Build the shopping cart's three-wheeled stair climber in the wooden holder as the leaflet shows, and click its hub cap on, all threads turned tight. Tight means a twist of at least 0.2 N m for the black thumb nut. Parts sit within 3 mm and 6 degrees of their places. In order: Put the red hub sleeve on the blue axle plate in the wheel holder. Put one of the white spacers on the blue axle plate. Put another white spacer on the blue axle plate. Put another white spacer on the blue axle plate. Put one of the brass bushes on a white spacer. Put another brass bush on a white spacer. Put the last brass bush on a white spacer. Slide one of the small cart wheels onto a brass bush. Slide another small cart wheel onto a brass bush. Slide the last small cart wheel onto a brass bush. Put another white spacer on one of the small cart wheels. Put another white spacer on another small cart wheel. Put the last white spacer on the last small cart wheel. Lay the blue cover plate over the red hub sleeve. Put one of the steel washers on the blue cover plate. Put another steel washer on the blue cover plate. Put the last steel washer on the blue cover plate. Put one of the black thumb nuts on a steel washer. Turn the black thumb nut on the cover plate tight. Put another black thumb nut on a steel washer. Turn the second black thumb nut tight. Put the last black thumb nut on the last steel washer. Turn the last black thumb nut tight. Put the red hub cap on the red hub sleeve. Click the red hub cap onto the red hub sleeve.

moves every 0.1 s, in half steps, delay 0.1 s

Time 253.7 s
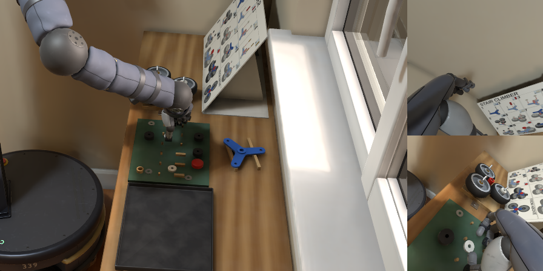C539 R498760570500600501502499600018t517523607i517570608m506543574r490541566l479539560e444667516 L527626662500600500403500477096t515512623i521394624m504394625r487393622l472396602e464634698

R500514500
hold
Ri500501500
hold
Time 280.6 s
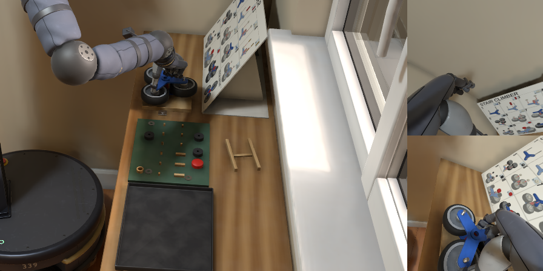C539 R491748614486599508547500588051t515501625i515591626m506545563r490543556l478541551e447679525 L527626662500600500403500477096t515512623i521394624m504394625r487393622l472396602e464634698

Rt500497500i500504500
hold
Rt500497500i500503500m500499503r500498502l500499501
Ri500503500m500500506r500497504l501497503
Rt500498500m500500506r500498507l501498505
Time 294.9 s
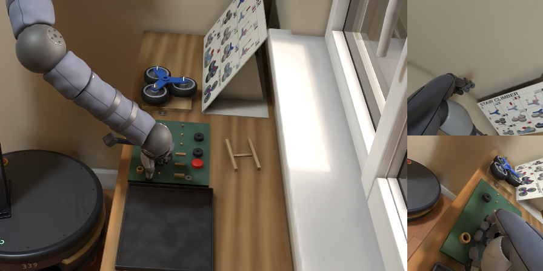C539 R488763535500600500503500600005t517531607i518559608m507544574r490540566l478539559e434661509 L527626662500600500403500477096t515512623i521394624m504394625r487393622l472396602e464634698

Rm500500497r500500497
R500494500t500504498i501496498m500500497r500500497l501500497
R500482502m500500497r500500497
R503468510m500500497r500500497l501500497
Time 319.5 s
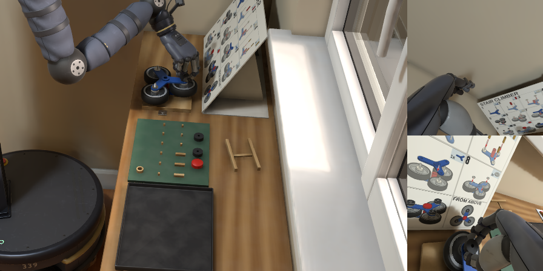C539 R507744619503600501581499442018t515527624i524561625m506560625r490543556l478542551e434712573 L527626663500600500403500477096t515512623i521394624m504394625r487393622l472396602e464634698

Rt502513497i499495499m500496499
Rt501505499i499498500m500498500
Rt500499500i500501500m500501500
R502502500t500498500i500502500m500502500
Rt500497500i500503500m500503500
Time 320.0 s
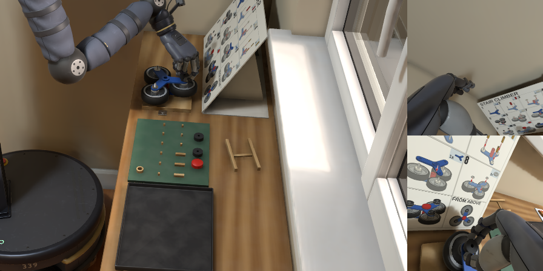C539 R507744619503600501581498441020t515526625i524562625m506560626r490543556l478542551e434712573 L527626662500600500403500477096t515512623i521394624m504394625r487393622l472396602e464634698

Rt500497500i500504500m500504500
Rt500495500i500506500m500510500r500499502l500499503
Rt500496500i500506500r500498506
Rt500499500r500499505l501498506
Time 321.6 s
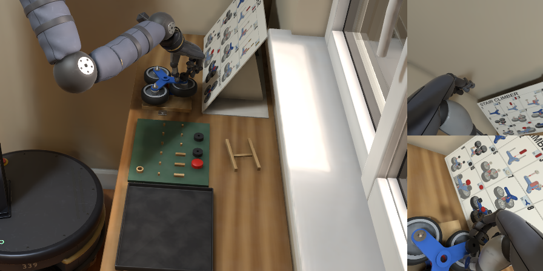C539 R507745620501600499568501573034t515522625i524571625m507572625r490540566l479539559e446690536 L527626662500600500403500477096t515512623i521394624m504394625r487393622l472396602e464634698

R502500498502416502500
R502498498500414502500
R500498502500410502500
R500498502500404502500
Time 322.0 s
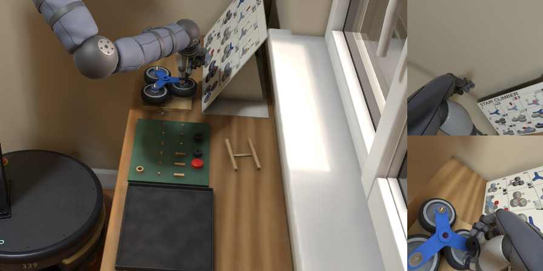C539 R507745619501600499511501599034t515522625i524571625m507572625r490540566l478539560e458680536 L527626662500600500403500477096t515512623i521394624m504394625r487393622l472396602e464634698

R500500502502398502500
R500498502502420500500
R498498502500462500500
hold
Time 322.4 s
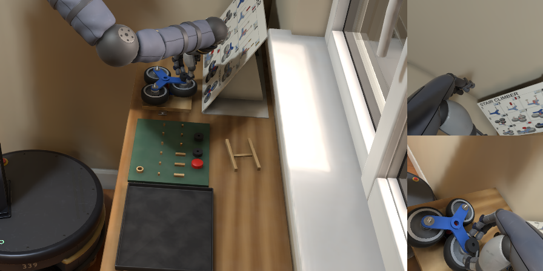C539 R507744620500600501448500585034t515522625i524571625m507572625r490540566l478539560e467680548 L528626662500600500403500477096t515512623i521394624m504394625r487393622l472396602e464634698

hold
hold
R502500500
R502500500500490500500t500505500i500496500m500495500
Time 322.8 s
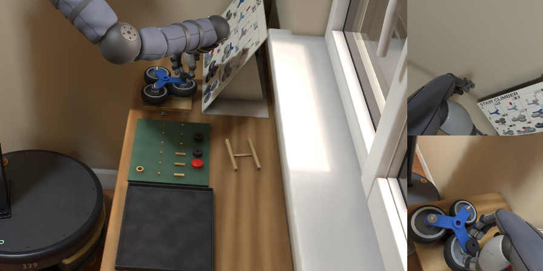C539 R507744620500600500444500583034t515522625i524571625m507572625r490540566l478539560e468680549 L527626662500600500403500477096t515512623i521394624m504394625r487393622l472396602e464634698

R500500500500450500500
R500500500500410500500t500505500i500496500m500495500
R500500502500390500500t500505500i500496500m500495500
R500500502500406500500t500504500i500496500m500495500
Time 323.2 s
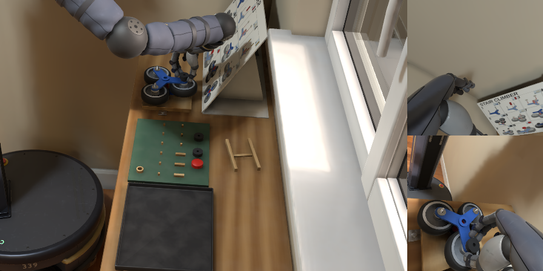C539 R507744619500600500420500560025t515527625i524568625m506567625r490540566l478539560e473679558 L527626662500600500403500477096t515512623i521394624m504394625r487393622l472396602e464634698

R500500502498484500500t500504500i500496500m500500499e508492513
R500500498498564500500t499503499i500499500m500499499
R499500496500600500500t500508498i499497499m500496499r500501498l501500498
R499500496500606500500t502512496i499494498m500493498r500500497
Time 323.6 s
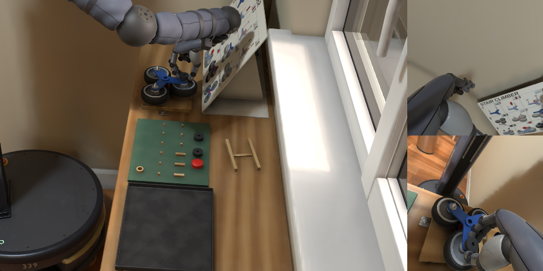C539 R507744620500600499411501546021t514529625i524566626m506565625r490540566l478539560e475678562 L527626663500600500403500477096t515512623i521394624m504394625r487393622l472396602e464634698

R500500500500606500500t503513496r500500497l501500497
R500500502500606500500i499494498m499493497r500500497e444504415
R498498500502606498500r500500497l501500497
R498498500502602498500t503510497m499495498r500500497e443508439
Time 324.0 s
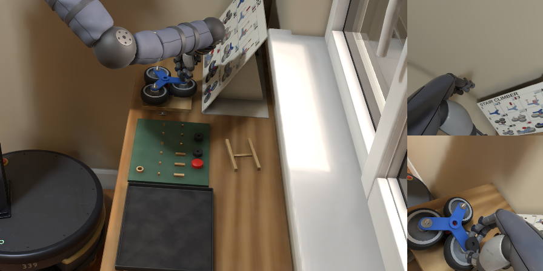C539 R507745620500600499468501595018t514531624i524565625m507563625r490540563l479539557e464681544 L527626662500600500403500477096t515512623i521394624m504394625r487393622l472396602e464634698

R498498502502600500500t503511497r500500497l500500498e431540465
R499498504502600500500t503512496m500495498r500501497l500500498e415572496
R498500502500602500500l500501498e413580516
R500500502500602498500r500501498l500501498
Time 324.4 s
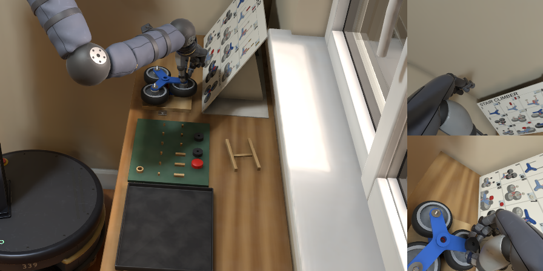C539 R507745620499600500541501591018t514530624i524565625m506562624r490540559l479539554e450688536 L528626662500600500403500477096t515512623i521394624m504394625r487393622l472396602e464634698

R500498502500604498500
R500498502500606498500
R503498504498608500500t504513497r499501499l500501499
R503498504498608500500
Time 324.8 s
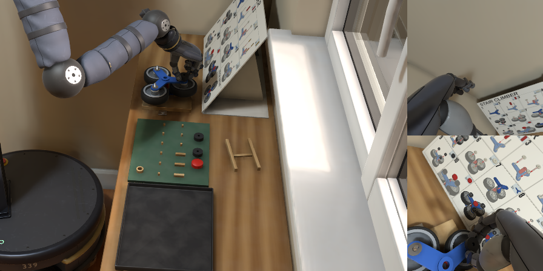C539 R507745619500600501592500539018t514530624i524565625m506562624r491541557l479540552e435703546 L527626662500600500403500477096t515512623i521394624m504394625r487393622l472396602e464634698

R502500502498608500500
R500500502498604500500r500502499l500501500e501524611
R502498502496572501500e519504566
R502498502496530501500
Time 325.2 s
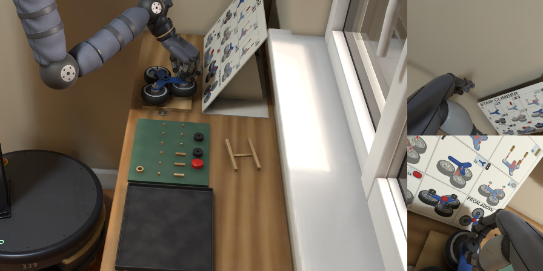C539 R507745620499600501593501463018t515530624i524564625m506562624r490542556l478541551e430712569 L527626662500600500403500477096t515512623i521394624m504394625r487393622l472396602e464634698

hold
hold
Rt503512497i499496499m500497499
Rt501505499i500498500m500499500
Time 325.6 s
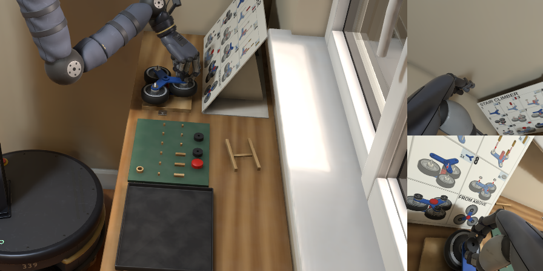C539 R507745620500600500587501451018t515530624i524564625m506562624r490543556l478542551e432712573 L527626662500600500403500477096t515512623i521394624m504394625r487393622l472396602e464634698

Rt500499500i500501500m500501500
R502500500500500500500t500498500i500502500m500502500
Rt500497500i500503500m500503500
Rt501497500i500504500m500504500
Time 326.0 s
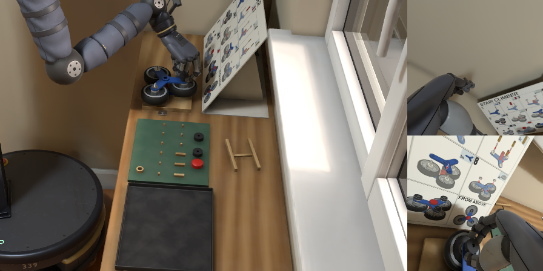C539 R507745620500600500587500451023t514527624i524566625m506563625r490543556l478542551e432712573 L527626662500600500403500477096t515512623i521394624m504394625r487393622l472396602e464634698

R500500502t501495500i500505500m500507500r500498503l501498502
Rr500499503l500499503
Rm500504501r500498506l501498506
hold
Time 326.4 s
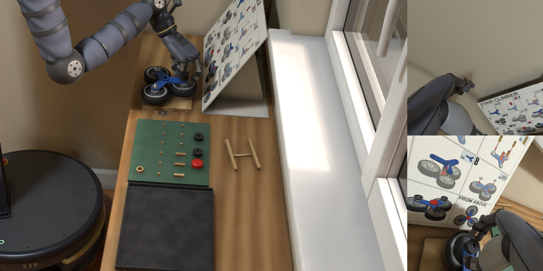C539 R507745620500600500587500451033t515522624i524571625m506570625r490542559l478540554e432712573 L527626662500600500403500477096t515512623i521394624m504394625r487393622l472396602e464634698

R500500500500498500500l500500503
R500500500500466500500r500500502l500500502
R500500500500426500500r500500502l500500502
R500500498500402500500r500500502e512468385
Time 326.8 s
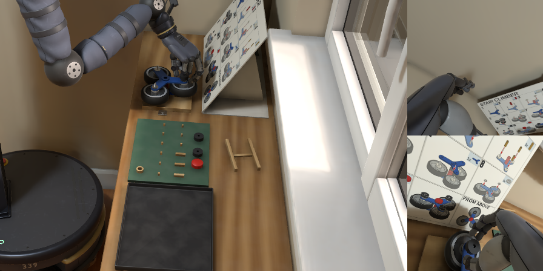C539 R507745620499600500594500467035t515521624i524571625m506571625r490541563l478540558e432712570 L527626663500600500403500477096t515512623i521394624m504394625r487393622l472396602e464634698

R498500498500396500500r500500502
R498498498502394500500
R500498500502394500500r500499501
R500498500502398500500
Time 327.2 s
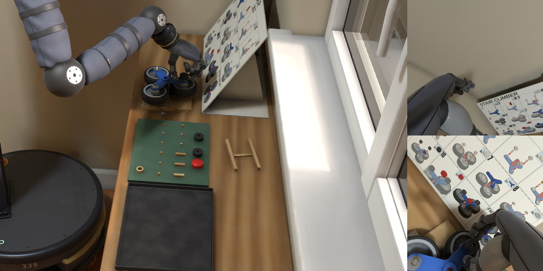C539 R507745620500600499591500541035t515521624i524571625m506571626r490541565l478539559e436703547 L527626662500600500403500477096t515512623i521394624m504394625r487393622l472396602e464634698

R500498500502400502500
R500498498502402502500
R502498498502406500500
R502498500502408500500
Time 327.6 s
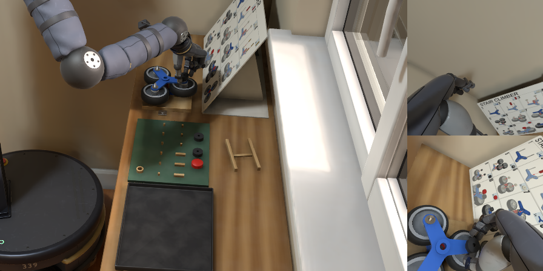C539 R507745620500600499541501591035t515521624i524571625m506571626r490540566l478539559e449688536 L527626662500600500403500477096t515512623i521394624m504394625r487393622l472396602e464634698

R502498500502406502500
R500498502500402502500
R500498502500398500500
R500498502502412500500
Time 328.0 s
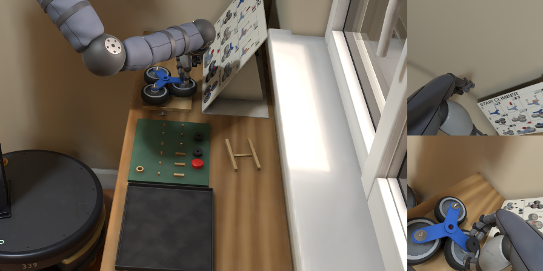C539 R507745620500600499473501596035t515521624i524571625m506571626r490540566l478539559e460683542 L527626662500600500403500477096t515512623i521394624m504394625r487393622l472396602e464634698

R500498500502450502500
hold
R498500500498498500500
R498500500
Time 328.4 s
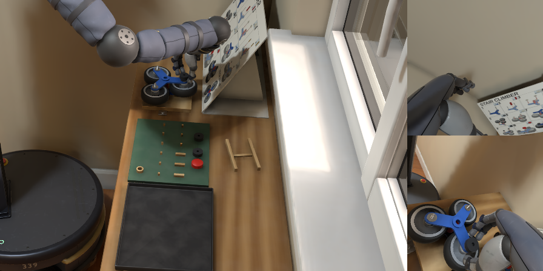C539 R507744620500600501444499583035t515521624i524571625m506571626r490540566l478539559e467682550 L527626663500600500403500477096t515512623i521394624m504394625r487393622l472396602e464634698

hold
R500500500500484500500t500505500i500496501m500495500
R500500500500440498500
R500500502500404498500t500505500i500495500m500494500
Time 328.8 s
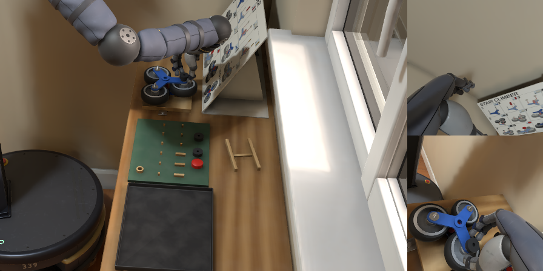C539 R507745619500600500436500577030t515524624i524570626m506569626r490540566l478539559e467682551 L527626662500600500403500477096t515512623i521394624m504394625r487393622l472396602e464634698

R501498504500390500500t500505500i500493500m500495500
R500498502498420500500t500504500i500494500m500495500
R500498500498502500500t500505500i500499500m500494500e504494499
R500500498498572500500t500503499i499496499m500498499e476510441
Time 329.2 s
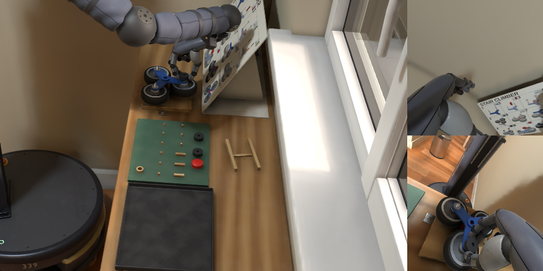C539 R507744620501600500404501526021t515528625i524565626m506563626r490540566l478539559e476679567 L528626663500600500403500477096t515512623i521394624m504394625r487393622l472396602e464634698

R499500496500602500500t501509498i499493498m500497498r500501498l501500498
R499500496502608500500t503514496i499491497m500495497r500500497
R500500498502608500500r500500497l501500497
R498500500500606500500t504514496i499490497m500493497r500500497
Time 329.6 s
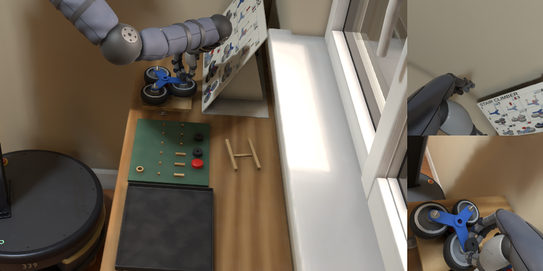C539 R507745620501600499445501584017t513530624i524564626m506562625r490540564l479539557e468682552 L528626662500600500403500477096t515512623i521394624m504394625r487393622l472396602e464634698

R498500500500604500500r500500497l500500498e446502429
R498500500502602500500t505514496r500500497l500500498
R498500500502596500500t505515496r500500497l500500498e446514459
R496500501502592500500
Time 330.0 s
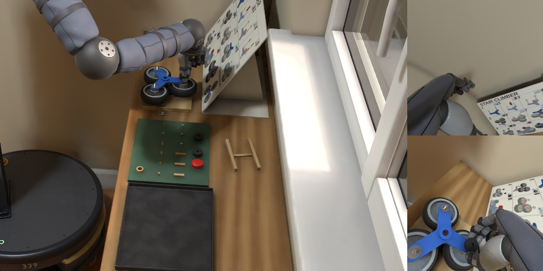C539 R507745620500600499517501599017t513530624i525563625m506561625r490540560l479540555e457683538 L527626662500600500403500477096t515512623i521394624m504394625r487393622l472396602e464634698

R496500503500590500500r500501497l500501498
R496500503500592498500e448552515
R499500504500596498500
R498500502500602498500t506515496m500494498r499501499l500501499
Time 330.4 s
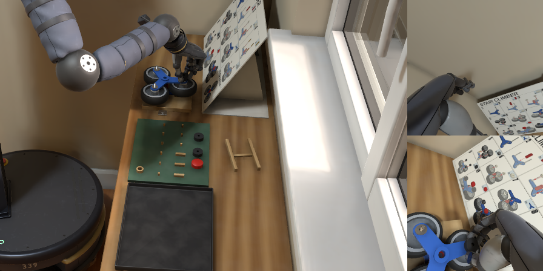C539 R507745619499600499574501567017t513530624i525563625m506561625r490541557l479541552e446691536 L527626662500600500403500477096t515512623i521394624m504394625r487393622l472396602e464634698

R499500504500606498500
R501500504500608498500
R501500504500608500500t506515495r500502499l500501499
R501500504500608500500
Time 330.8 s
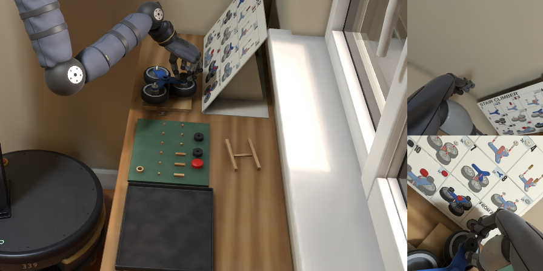C539 R507745619499600500600501497017t514529624i525562625m507561625r490542556l478541552e436705552 L527626662500600500403500477096t515512623i521394624m504394625r487393622l472396602e464634698

R501500504498586498500e495524598
R501498504498544498500
hold
Rt507516496i497491497m499495498
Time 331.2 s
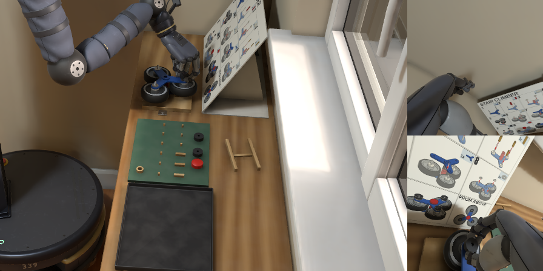C539 R507745620500600500587500451017t514529624i525563625m507560625r490543556l478542551e434711570 L527626663500600500403500477096t515512623i521394624m504394625r487393622l472396602e464634698

hold
hold
hold
Rt502509498i500495499m500498499
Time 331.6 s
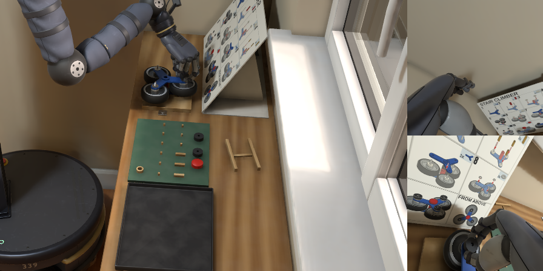C539 R507745620500600500587500451017t516529624i523563626m506560625r490543556l478542551e434711571 L527626662500600500403500477096t515512623i521394624m504394625r487393622l472396602e464634698

Rt500501500i500499500m500499500
Rt500499500i500501500m500501500
Rt500497500i500502500m500503500
Rt500497500i500504500m500504500
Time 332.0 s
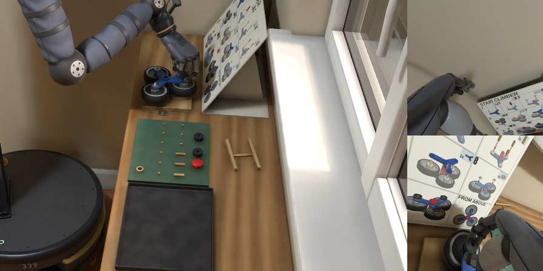C539 R507744619500600500587500451020t515527625i523565626m506561625r490543556l478542551e434711571 L527626662500600500403500477096t515512623i521394624m504394625r487393622l472396602e464634698

Rt500494500i500507500m500509500r500499502l500499501
Rm500511500r500498504l500499502
Rt500497500m501507500r500497505l501498505
Rr500499506l501499503
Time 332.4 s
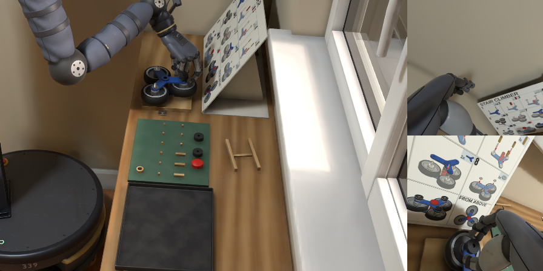C539 R507744620500600500587500451034t515522625i524571626m506572625r490541559l478541552e434711571 L527626663500600500403500477096t515512623i521394624m504394625r487393622l472396602e464634698

Rl501498505
R500500500500480500500r500500504
R500500500500440500500r500500502l500499504
R500500498500410500500r500500502l500500502
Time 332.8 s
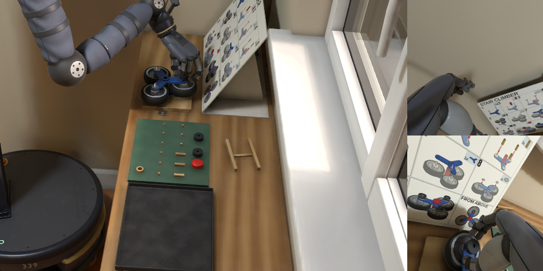C539 R507744620500600500592500461036t515521625i524572626m507572625r490540564l479539558e434711569 L527626663500600500403500477096t515512623i521394624m504394625r487393622l472396602e464634698

R500500498500398500500e519456386
R498500500502396502500
R500500500502394502500
R500498500502396500500
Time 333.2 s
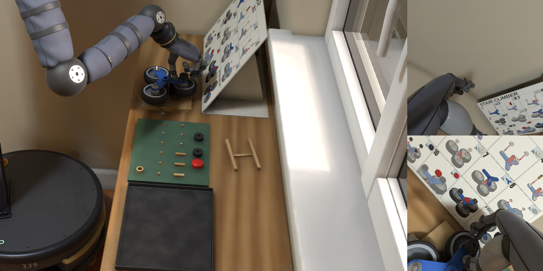C539 R507745620499600499594501533036t515521625i524572626m507572625r490541566l478539559e438703548 L527626662500600500403500477096t515512623i521394624m504394625r487393622l472396602e464634698

R500498500502402500500
R500498500502406502500
R502498498502408502500e562436481
R502498498502412500500
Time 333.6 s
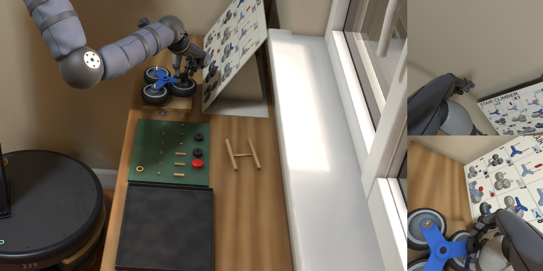C539 R507745620500600499549501587036t515521625i524572626m507572625r490541566l478539559e449688535 L527626662500600500403500477096t515512623i521394624m504394625r487393622l472396602e464634698

R502498500502410500500
R500498502502406502500
R500498502502404502500
R500500502500400500500
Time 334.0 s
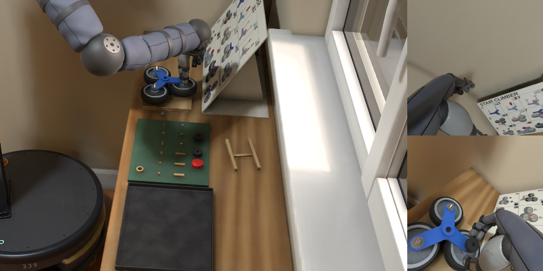C539 R507745620500600499484501599036t515521625i524572626m507572625r490541566l478539559e460682539 L527626662500600500403500477096t515512623i521394624m504394625r487393622l472396602e464634698

R500498502500422500500
R500498502500462500500
hold
hold
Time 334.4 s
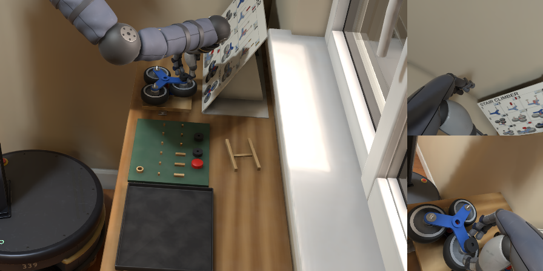C539 R507744620500600500443500582036t515521625i524572626m507572625r490541566l478539559e468681550 L528626663500600500403500477096t515512623i521394624m504394625r487393622l472396602e464634698

hold
hold
hold
hold
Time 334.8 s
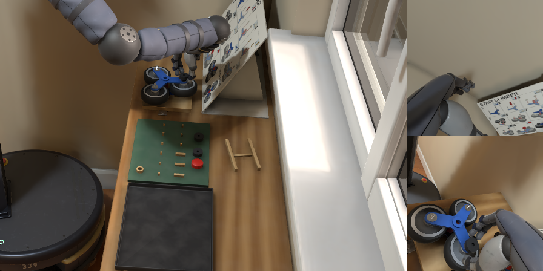C539 R507744620500600500443500582036t515521625i524572626m507572625r490541566l478539559e468681550 L527626662500600500403500477096t515512623i521394624m504394625r487393622l472396602e464634698

R498500500
hold
hold
R500500500500496500500t500502500i500497500
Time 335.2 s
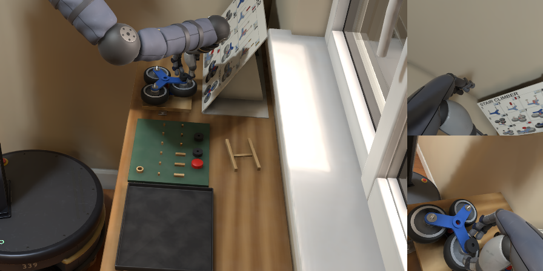C539 R507744620500600500444500583036t515521625i524572626m507572625r490541566l478539559e468681550 L527626662500600500403500477096t515512623i521394624m504394625r487393622l472396602e464634698

R500500500500470500500t500506500i500493500m500495501
R500500500500440500500m500495501
R500500500500426500500t500505500i500493500m500495500
R500500500500426500500t500505500i500493500m500494500
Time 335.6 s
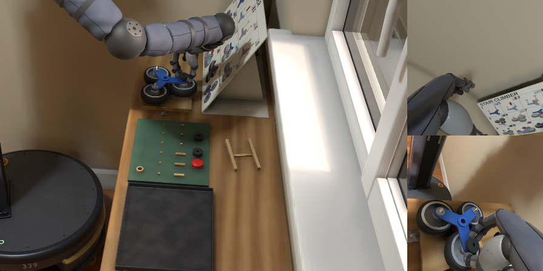C539 R507745620500600500422500563025t515526625i524565626m507568626r490541566l478539559e471680555 L527626662500600500403500477096t515512623i521394624m504394625r487393622l472396602e464634698

R500500500498426500500t500505499i500498499m500494499
R500500498498438500500t500500499m500494500
R500500500500498500500t500504499i499494499m500498499
R502500500500566500500t499509498i499491499m500496498r500500498l501500498e480508446
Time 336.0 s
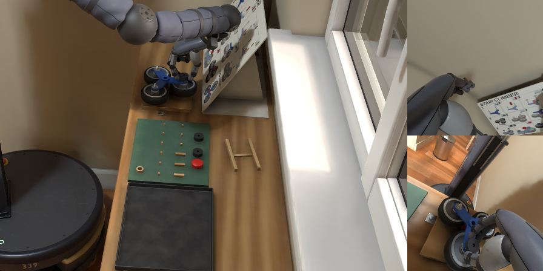C539 R507745620500600500402500522021t516527624i524564626m507563626r490541566l478539559e476677568 L527626663500600500403500477096t515512623i521394624m504394625r487393622l472396602e464634698

R502500498500600500500t500512497i499491498r500500497
R500500498500606500500t501513497i499491497m499495498l501500497
R500500500500608500500t503514496i498491497m499494497r500500497
R502500500502608500500t504515496i498491497m500493497r500500497l501500497
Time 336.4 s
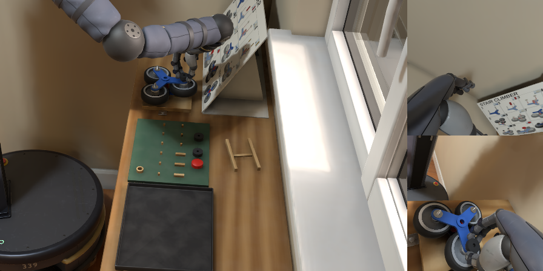C539 R507745620500600499440501580018t513529624i525562626m506564625r490540563l479539557e470680554 L527626662500600500403500477096t515512623i521394624m504394625r487393622l472396602e464634698

R502500500502608498500r500500497
R500500500502606498500i498490497m500494498r500500497l500500498
R500500500502598500500l500500498e438524458
R500500500502592500500r500501497l500501498
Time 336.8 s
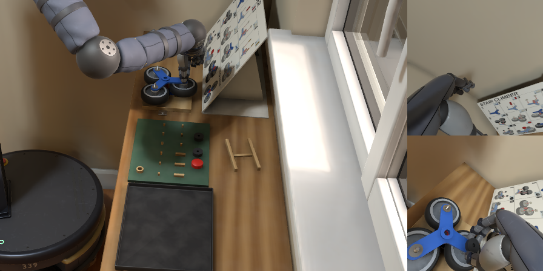C539 R507745620500600500513500599018t515529624i525562626m506563625r490540559l479539554e458683538 L527626662500600500403500477096t515512623i521394624m504394625r487393622l472396602e464634698

R500500502500592500500e445540495
R500500502500592500500
R500500502500594500500r499501499l500501499
R500500500500600500500
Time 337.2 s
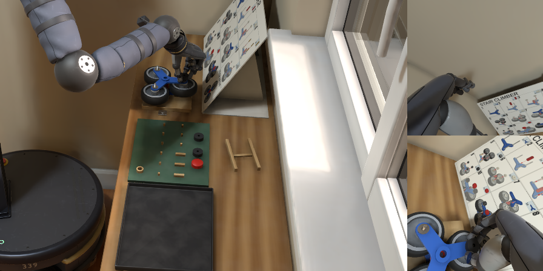C539 R507745620500600500572500570018t514529624i525562626m506563625r490541557l479540552e445691536 L527626662500600500403500477096t515512623i521394624m504394625r487393622l472396602e464634698

R500500500498606500500
R500500500498608500500t504515496r500501499l500501499
R500500502498608500500
R500500502498606500500
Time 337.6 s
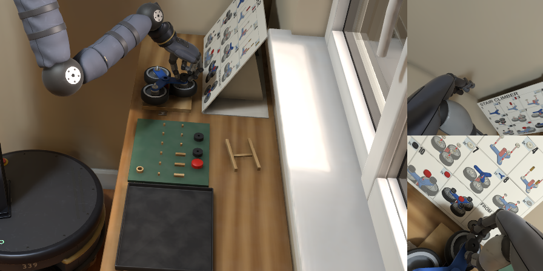C539 R507745620500600501600500501018t515529624i525562626m506563625r490542556l478541551e435706551 L527626662500600500403500477096t515512623i521394624m504394625r487393622l472396602e464634698

R498500502498590500500
R498500502496550501500
R498500502498516502500
hold
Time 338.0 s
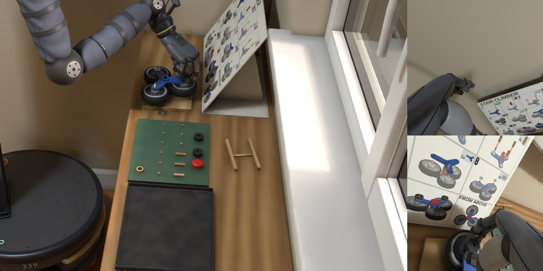C539 R507745620501600500587500451018t515529624i525562626m506563625r490542556l478542551e431712572 L527626663500600500403500477096t515512623i521394624m504394625r487393622l472396602e464634698

hold
R500500500498500500500t502509498i498494499m500497499
Rt500502500i500499500m500499500
Rt500499500i500501500m500501500
